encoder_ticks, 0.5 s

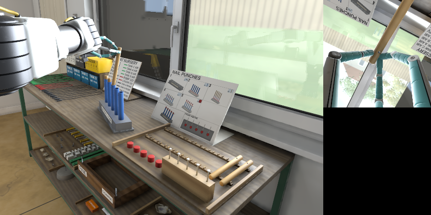R joints 95 -4 -112 51 32 -91 19, 885 -85 363, 70 -66 -25, 69 72 4, 11, tips 0 -15 197, 3 10 196, -4 10 196. Torso joints 347. Base. Camera -264 -519 509, 93 16 -34, 18 -98 4
3128,2003,776,2623,2407,1011,2259,11,0,-15,197,3,10,196,-4,10,196,347,0,0,2048

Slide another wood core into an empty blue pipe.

3101,1974,721,2630,2337,960,2302,33,0,15,185,-23,-13,179,23,-13,179,347,0,0,2048
